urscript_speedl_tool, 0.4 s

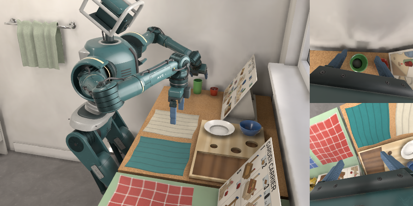R 88 589 1091, 0 100 0, 31 0 95, 110. L 278 745 1877, 26 76 59, 91 1 -40, 82. Base. Camera 1616, 0 45 90, 100 0 0

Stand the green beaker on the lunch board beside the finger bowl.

speedl(in_tool([0.000, 0.000, 0.000, 0.00, 0.00, 0.00]), a=5) # right
rq_move(0) # right
speedl(in_tool([-0.053, 0.000, 0.055, 0.00, 0.00, 0.00]), a=5) # left
rq_move(65) # left
set_base([0.000, 0.000, 0.000])
